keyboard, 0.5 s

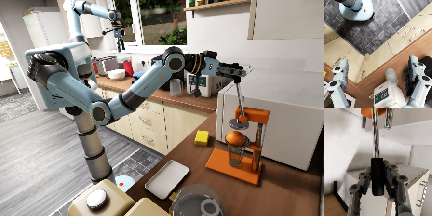R 246 172 571, 95 30 8, -13 14 98, 17. L -313 146 1319, 0 100 0, -8 0 100, 104. Camera 599, -4 43 90, 100 10 0

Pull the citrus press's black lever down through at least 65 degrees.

R> a45 f21 w28 k10 l16 x17
